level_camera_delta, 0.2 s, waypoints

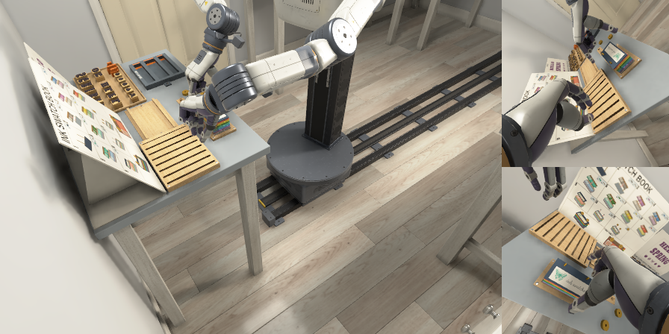R -168 571 839, 5 100 -5, -82 1 -57, 72, tips 15 -12 123, 15 105 124, 6 44 75, -10 40 68, -21 38 62. L -159 529 626, -31 95 -8, 53 11 -84, 13, tips 15 -33 125, 24 -60 125, 7 -61 126, -10 -40 66, -21 -39 60. Base. Camera 1467, -5 72 69, 100 6 0

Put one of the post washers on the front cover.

R500500500500500500501t500500500i500500500m500500500r500501499l500501498 L500500500500500500501t500500500r500500500l500500500 B500500500
